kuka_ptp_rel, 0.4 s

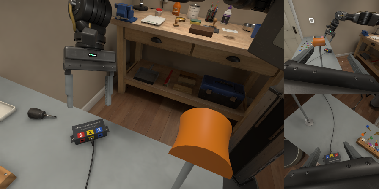R joints 93 6 -87 28 -70 24 -159, 742 -87 197, 18 54 -82, 97 4 24, 77. L joints 42 69 -28 129 -33 8 -105, 501 225 339, 48 -85 -19, -87 -45 -18, 110. Torso joints 766. Camera 752 212 471, -33 -68 -65, -93 37 8

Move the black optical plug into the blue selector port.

R: PTP_REL {A1 0.65, A2 0.15, A3 -1.93, A4 0.96, A5 0.97, A6 1.53, A7 1.60}
L: PTP_REL {A1 1.11, A2 0.15, A3 -0.67, A4 -0.02, A5 -0.01, A6 0.04, A7 0.57}
SET_torso({t1 -8.6})
